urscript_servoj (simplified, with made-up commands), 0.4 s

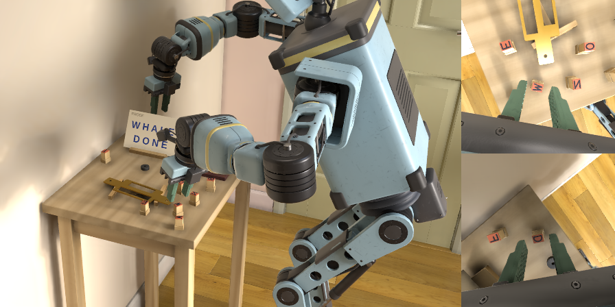R joints 124 13 -104 75 -92 79 -91, 606 -65 68, 16 -8 -98, -44 -90 1, 34. L joints 121 98 -101 137 -100 66 7, 358 381 66, 25 -16 -95, -55 -84 0, 34. Torso joints 378. Base. Camera -129 1587 863, 25 -85 -46, -95 -31 5
right: servoj([2.1621, 0.2206, -1.8182, 1.3047, -1.6121, 1.3718, -1.5961])
right: rq_move(177)
left: servoj([2.1076, 1.7144, -1.7701, 2.3952, -1.7391, 1.1567, 0.1216])
left: rq_move(177)
set_torso([0.378])
set_base([0.000, 0.000, 0.0000])

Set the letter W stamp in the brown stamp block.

left: servoj([2.0526, 1.6988, -1.8138, 2.3804, -1.8056, 1.0832, 0.1212])
